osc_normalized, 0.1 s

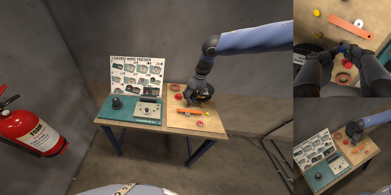R 700 -219 76, 0 0 -100, -34 94 0, 8, tips 0 -18 176, 15 10 178, -15 16 178. Camera 137 6 613, 70 11 -71, 15 -99 0

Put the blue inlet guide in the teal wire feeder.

[-0.039, 0.137, 0.048, -0.004, -0.004, 0.021, 1.00, 0.000, 0.000, 0.000, 0.000, 0.000, 0.000, 0.000, 0.000, 0.000]
